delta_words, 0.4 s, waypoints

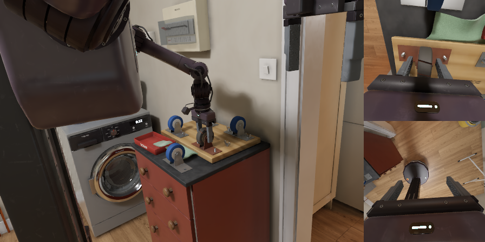R 196 72 390, 0 100 0, 23 0 -97, 110. L 51 436 1017, 0 100 0, -53 0 85, 57. Base. Camera 513, -4 33 94, 99 11 0

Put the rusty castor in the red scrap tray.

R right 0 L right 1 near 1 tipaway 0 close 40 B500500500
